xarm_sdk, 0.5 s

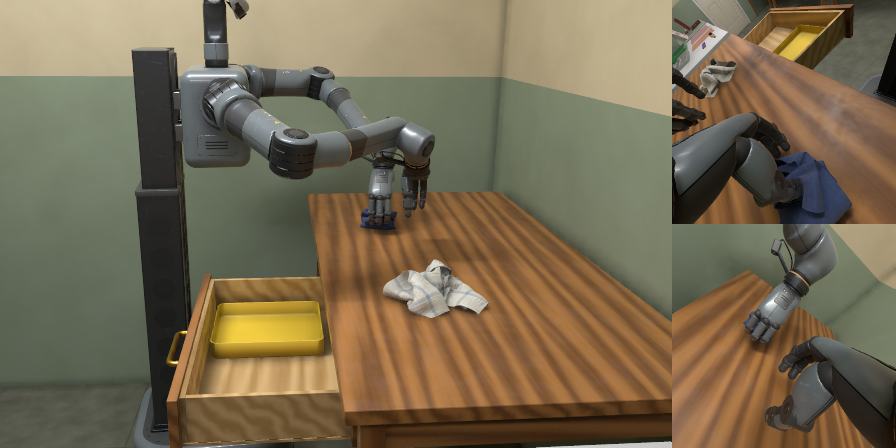R 536 -197 919, 1 2 -100, 30 95 2, 53, tips 17 12 123, 27 81 125, 6 82 124, -16 81 121. L 488 -9 847, 4 25 -97, 22 94 26, 44, tips 17 -15 124, 26 -76 124, 6 -76 124, -15 -74 121. Base. Camera 91 -1836 1376, 15 95 -29, 99 -15 1
right.set_servo_cartesian([536.3, -197.3, 919.0, 178.7, -0.1, 162.5])
right.set_gripper_position(471)
right.move_thumb(17.1, 11.8, 123.3)
right.move_index(26.7, 81.4, 124.6)
right.move_middle(5.6, 81.7, 124.3)
right.move_ring(-15.7, 81.5, 121.1)
left.set_servo_cartesian([487.9, -9.0, 846.8, 165.1, -0.8, 166.9])
left.set_gripper_position(390)
left.move_thumb(17.2, -15.4, 123.6)
left.move_index(26.2, -75.7, 124.5)
left.move_middle(5.6, -76.3, 124.4)
left.move_ring(-15.0, -74.2, 121.2)
base.move(0.0, 0.0, 0.0)

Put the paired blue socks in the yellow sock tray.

right.set_servo_cartesian([536.0, -208.2, 923.8, 178.7, -0.2, 162.4])
right.move_thumb(16.9, 11.1, 123.0)
right.move_index(27.0, 81.3, 124.6)
right.move_middle(5.6, 82.5, 124.4)
right.move_ring(-15.7, 81.6, 121.0)
left.set_servo_cartesian([482.8, -31.4, 848.9, 172.7, -0.4, 166.9])
left.set_gripper_position(376)
left.move_thumb(17.0, -17.7, 123.7)
left.move_index(26.3, -76.7, 124.5)
left.move_middle(5.6, -76.7, 124.6)
left.move_ring(-15.7, -76.5, 121.5)
